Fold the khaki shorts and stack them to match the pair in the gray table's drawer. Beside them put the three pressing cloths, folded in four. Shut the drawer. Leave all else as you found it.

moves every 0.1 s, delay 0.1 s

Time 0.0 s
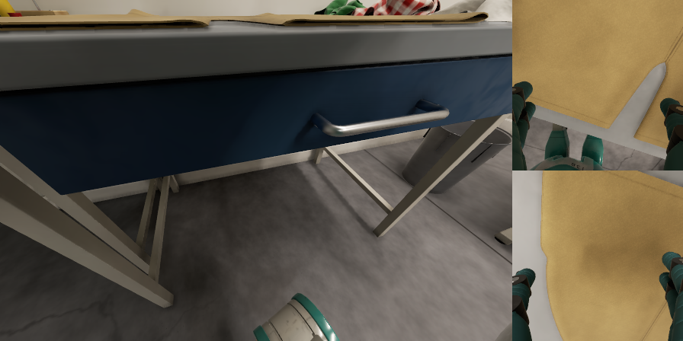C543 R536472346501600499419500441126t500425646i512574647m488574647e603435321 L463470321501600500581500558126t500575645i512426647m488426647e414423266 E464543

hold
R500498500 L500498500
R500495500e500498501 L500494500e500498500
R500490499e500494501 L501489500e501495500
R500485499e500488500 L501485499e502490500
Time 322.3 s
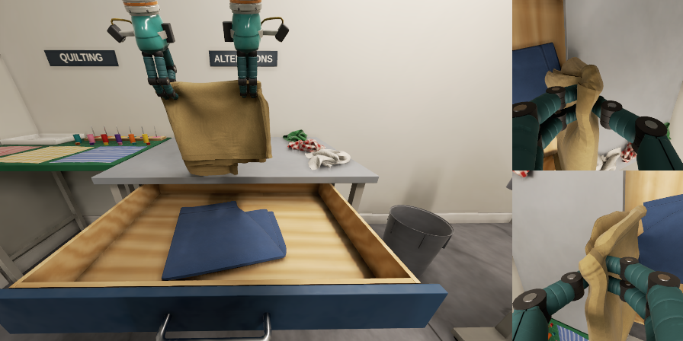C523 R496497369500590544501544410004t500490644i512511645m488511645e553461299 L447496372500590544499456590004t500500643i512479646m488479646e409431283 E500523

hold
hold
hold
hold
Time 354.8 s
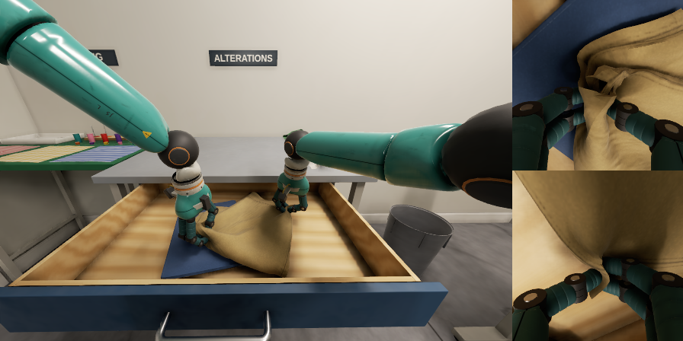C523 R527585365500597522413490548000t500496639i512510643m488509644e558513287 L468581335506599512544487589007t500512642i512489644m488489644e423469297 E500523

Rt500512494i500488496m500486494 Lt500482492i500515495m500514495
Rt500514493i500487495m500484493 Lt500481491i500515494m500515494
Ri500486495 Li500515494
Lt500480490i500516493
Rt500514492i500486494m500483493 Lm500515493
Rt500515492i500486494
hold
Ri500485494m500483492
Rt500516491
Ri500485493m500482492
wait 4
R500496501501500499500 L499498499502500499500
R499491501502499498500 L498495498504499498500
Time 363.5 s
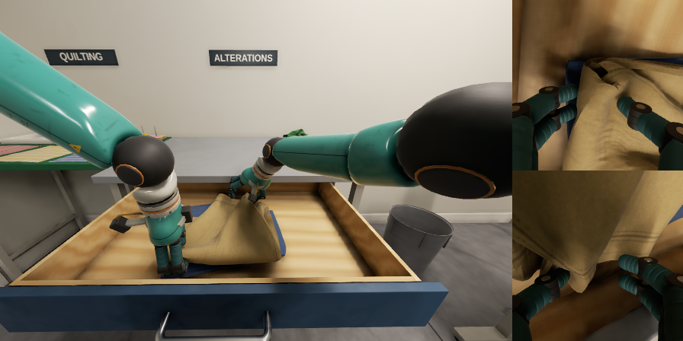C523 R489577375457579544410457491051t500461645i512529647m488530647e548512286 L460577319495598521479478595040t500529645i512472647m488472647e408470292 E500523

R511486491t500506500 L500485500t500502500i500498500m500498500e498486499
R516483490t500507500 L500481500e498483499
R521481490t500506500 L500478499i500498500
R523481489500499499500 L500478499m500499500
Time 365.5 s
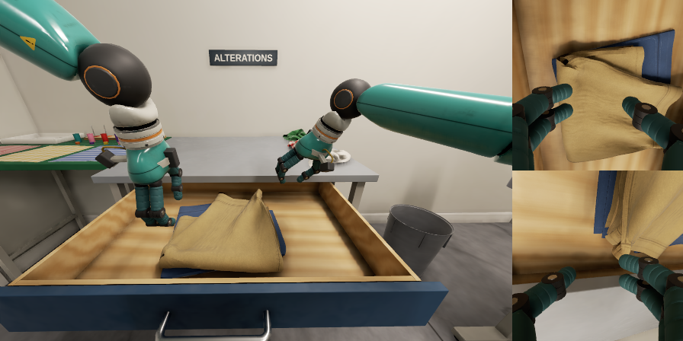C523 R525553360466587535408475470044t500469646i512530647m488530647e591511281 L458552325500597524506476597054t500536645i512465646m488465647e402452287 E500523

L501504512505517501500
L501504512505517501500
L501504511505517501500
L501504511505517500500e501499500
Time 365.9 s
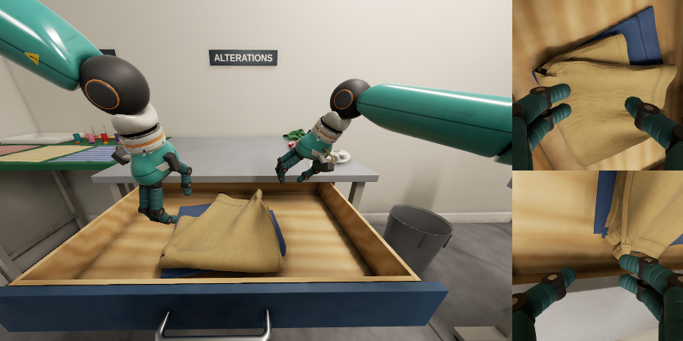C523 R525554360466587535408475470044t500469646i512530647m488530647e591511281 L458554331506595530531469590056t500537645i512465646m488465647e401453287 E500523

L502503512505517500500e501498500
L502502512505517501500e500501500
R500501500 L501505511504517501500
L501504512505517501500
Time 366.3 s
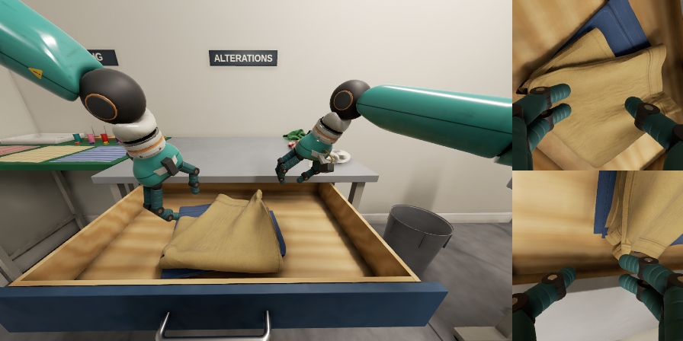C523 R525554360466587535408475470044t500469646i512530647m488530647e591511281 L459556336514593534553464577056t500537645i512464646m488464647e401454287 E500523

L501503513505517501500
L501503512505517501500
L501503512505517500500
L501504512505517500500
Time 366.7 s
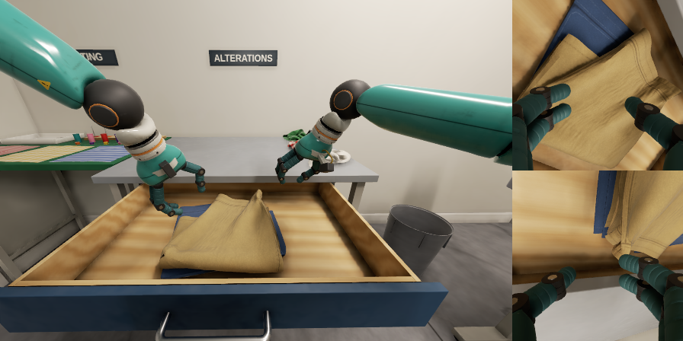C523 R525554360466587535408475470044t500469646i512530647m488530647e591511281 L460557342522590537571459557056t500537645i512464646m488464647e401455287 E500523

L501504512504517501500
L501504512504517501500
L502503513505517501500e503504502
L502504512505517501500e500507501
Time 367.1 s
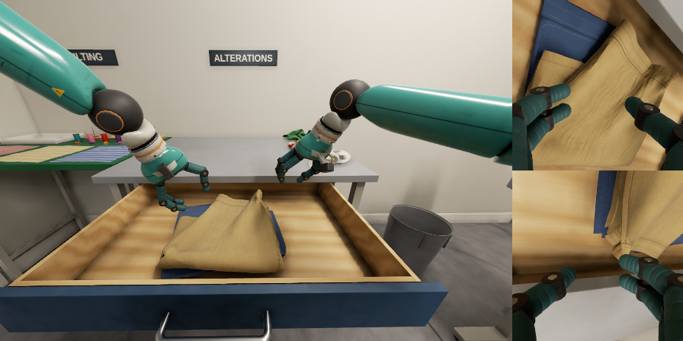C523 R525554360466587535408475470044t500469646i512530647m488530647e591511281 L461559347530588536583457535056t500537645i512464646m488464647e403456288 E500523

L501504512505517501500
L501504513505517501500
L501502513506517501500
L500504512505517501500
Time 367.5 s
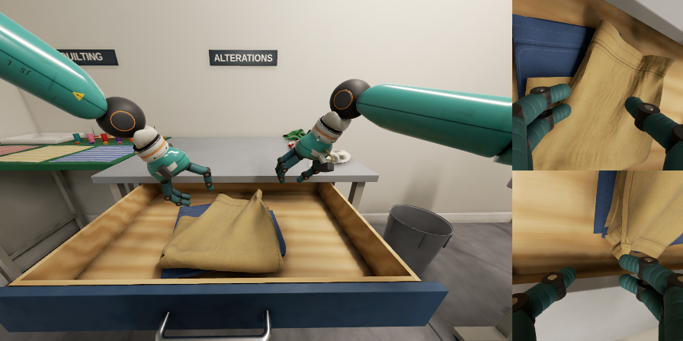C523 R525554360466587535408475470044t500469646i512530647m488530647e591511281 L462560352538586534590456509056t500537645i512464646m488464647e401463288 E500523

L501504512505518501500
L502504513505518501500
L502504513505518501500
L502505513505517501500
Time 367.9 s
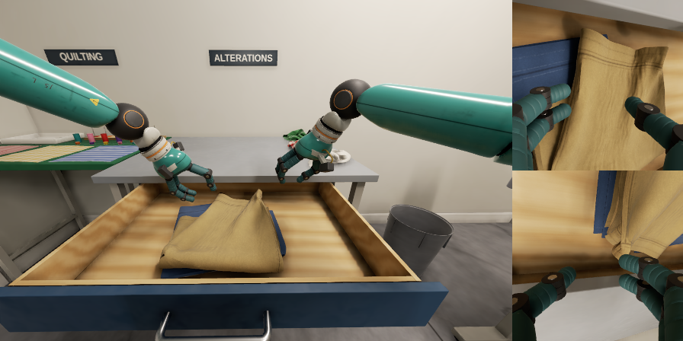C523 R525554360466587535408475470044t500469646i512530647m488530647e591511281 L463562358546584529589458483056t500537645i512464646m488464647e400475287 E500523

L502506513505515501500
L504510514504511501500
L506515516502507501500
L508520517501503500500
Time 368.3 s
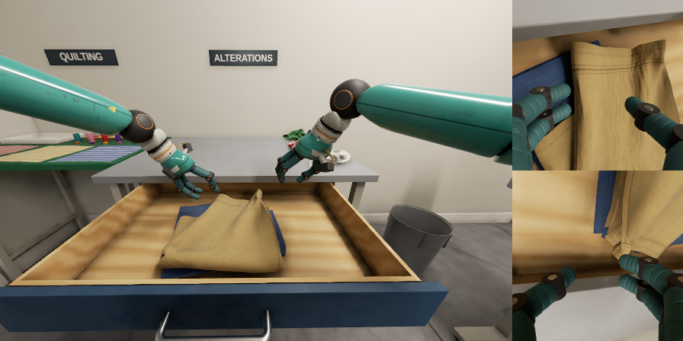C523 R525554360466587535408475470044t500469646i512530647m488530647e591511281 L464566364549583525585460466056t500537645i512464646m488464647e406485289 E500523

L508522518501501500500
L506516514
L503507506
hold
